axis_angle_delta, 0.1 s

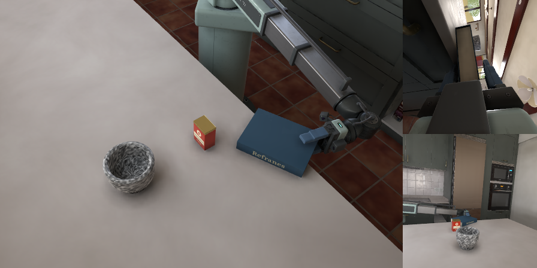R 863 318 18, 50 -86 0, 0 0 100, 60. Camera 1509 128 837, -61 -10 -78, -17 99 1

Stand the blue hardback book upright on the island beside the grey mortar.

position: 0.0 0.0 0.0; gripper: 2.5
